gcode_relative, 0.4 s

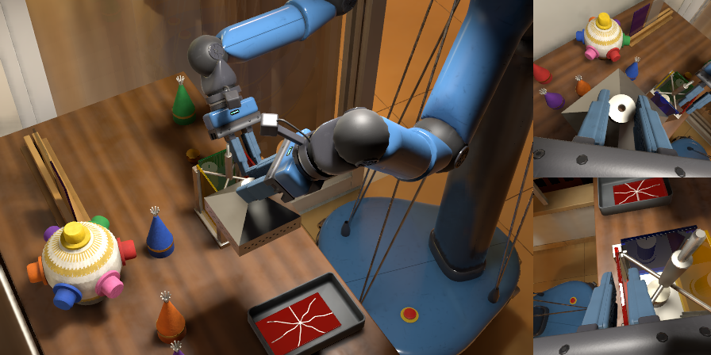R 503 134 131, -17 69 -71, 97 25 0, 18. L 556 342 325, 57 -43 -70, -60 -80 0, 31. Base. Camera 760 1115 1233, -19 -64 -75, -96 28 0

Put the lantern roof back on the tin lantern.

T1 G91 G1 X-0.4 Y0.1 Z23.0 A0.0 B0.0 C0.0 S15.6
T2 G91 G1 X0.0 Y0.0 Z0.0 A0.0 B0.0 C0.0 S0.2
